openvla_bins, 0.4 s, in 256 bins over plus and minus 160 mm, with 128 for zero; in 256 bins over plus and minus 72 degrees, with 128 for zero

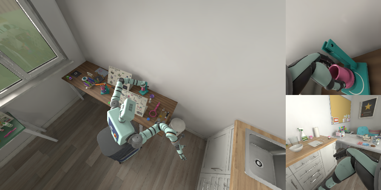R 353 479 879, 73 48 48, -17 81 -56, 81, tips 13 -10 103, 18 89 104, 3 90 105. L 7 -123 1603, -1 58 82, 0 82 -58, 51, tips 15 -7 104, 17 -71 105, 3 -70 105. Base. Camera 1370, 2 -58 -82

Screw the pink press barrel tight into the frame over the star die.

128 128 128 128 128 128 255 128 128 128 128 128 128 128 128 128 129 128 129 128 128 128 161 128 128 128 128 128 128 129 128 128 128 128 128
